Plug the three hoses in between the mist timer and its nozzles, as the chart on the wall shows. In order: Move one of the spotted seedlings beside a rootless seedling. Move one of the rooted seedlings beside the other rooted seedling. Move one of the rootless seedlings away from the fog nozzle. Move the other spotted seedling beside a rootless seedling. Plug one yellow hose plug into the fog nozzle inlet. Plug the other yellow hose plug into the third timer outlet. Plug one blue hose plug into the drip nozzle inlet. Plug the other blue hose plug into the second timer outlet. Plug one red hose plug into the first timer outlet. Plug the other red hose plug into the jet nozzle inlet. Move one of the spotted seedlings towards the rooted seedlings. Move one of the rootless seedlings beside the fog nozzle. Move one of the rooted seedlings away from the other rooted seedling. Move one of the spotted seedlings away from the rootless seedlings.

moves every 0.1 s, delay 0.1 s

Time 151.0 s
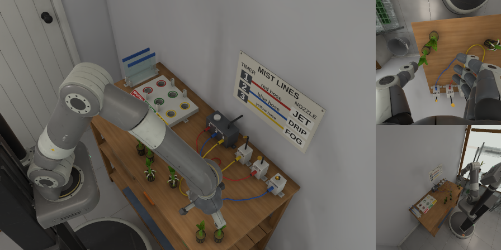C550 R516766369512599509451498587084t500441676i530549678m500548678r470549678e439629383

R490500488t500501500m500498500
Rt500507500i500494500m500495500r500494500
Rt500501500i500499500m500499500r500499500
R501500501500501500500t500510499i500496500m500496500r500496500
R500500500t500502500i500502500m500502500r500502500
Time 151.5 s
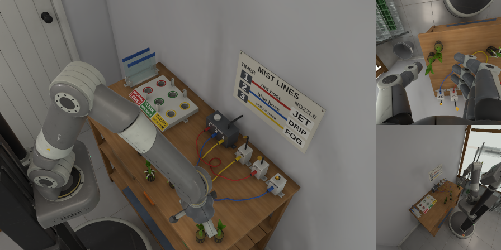C550 R513766365512599507453500588072t500449676i530545678m500544678r470545678e437629383

hold
Rm500503500
Rt500499500
R500501500
R500508500
R499518500
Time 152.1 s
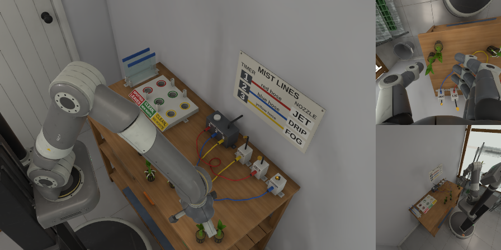C550 R513767365512599507453500588072t500451676i530546678m500546678r470546678e438629383

R499529500499499500500
R499537500e522514489
R500542500e524517480
R500543500e525520479
R500542500e524521480
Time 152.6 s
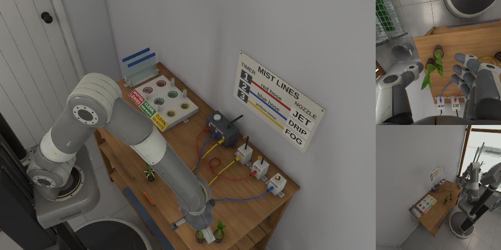C550 R512783365512599506452500588072t500451676i530546678m500546678r470546678e448635378

R500539501e522522481
R500531500e518518486
R500522500
R500512500
R499504500
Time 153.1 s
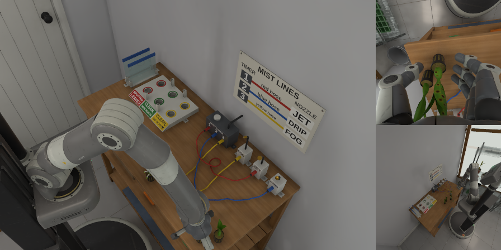C550 R512803365512599506452500588072t500451676i530546678m500546678r470546678e460647370

hold
hold
Rt500503500i500497500m500497500r500497500
Rt500512500i500488500m500488500r500488500
Rt500512500i500488500
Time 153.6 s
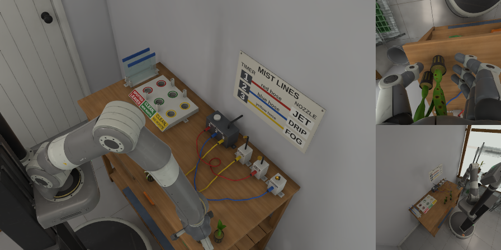C550 R512803365512599506453500588065t500454676i530543678m500543678r470543678e460647369

Rt500512500i500488500m500488500r500488500
Rt500513500i500488500m500488500r500488500
Rt500513500i500488500m500488500r500488500
Rt500503500i500498500m500499500r500499500
Rt500505498i500498499m500498499r500498499
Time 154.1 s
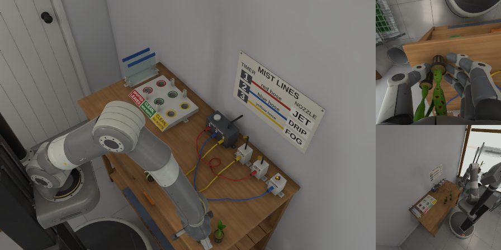C550 R512803365512599506453500588035t500470677i530526678m500528679r470526678e460647369

Rt500507497i500498499m500496498r500498499
Rm500494499
Ri500497500m500493499r500497500
hold
Rt500505499m500492498
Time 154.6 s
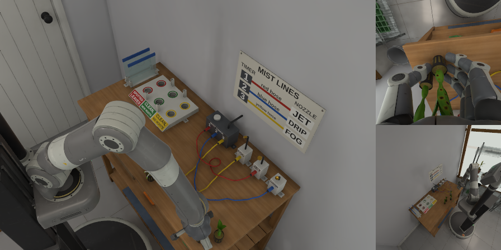C550 R512803365512599506452500588034t500472675i530523678m500529678r470523677e460647369

Ri500499499
Rr500499499
Rt500506499m500492498
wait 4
R500499500
R500491501
R499481503
R494473510
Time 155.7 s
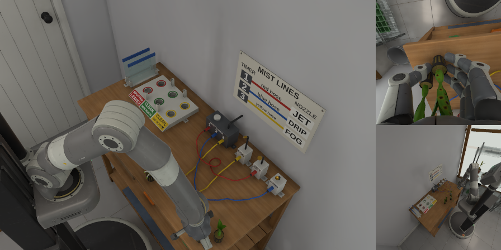C550 R512801365512599506453500588033t500473675i530522677m500529678r470522676e457644371

R490470520
R491477535
R493486547501500500500
R502491552
R511492551500500500500
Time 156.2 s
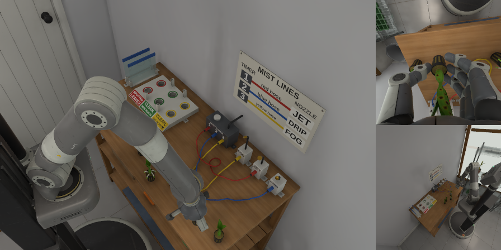C550 R508789383513599507453500588033t500473675i530522677m500529678r470522676e449635384

R519494549e504504536
R525498547
R529507544
R530517538t500505499m500491498
R523526528
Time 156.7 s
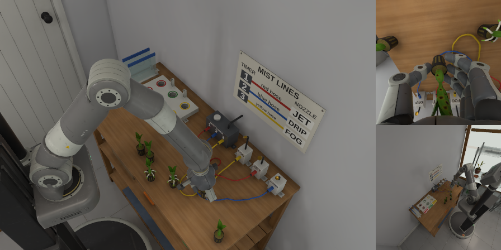C550 R521789409513599506453500588033t500473675i530522677m500529678r470522676e455642401

R514532517500500500500
R507529508
R503522502
R500512499
R500504499
